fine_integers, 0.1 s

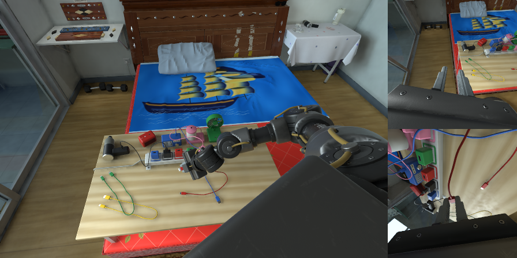R 480 -250 889, 52 20 -83, -85 11 -51, 14. L 573 327 1147, 65 -44 -62, -66 -72 -19, 25. Base. Head -35 48. Camera 115 -45 1600, 55 -38 -74, -57 -82 0
47983,-24985,88946,-17722,18669,-3033,1446,57341,32745,114737,24690,-10910,12895,2547,0,0,0,-6106,8365

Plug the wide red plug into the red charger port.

48855,-25242,90007,-20092,16756,-5813,696,57339,32735,114736,24679,-10941,12918,2547,-3,0,-3,-6101,8365
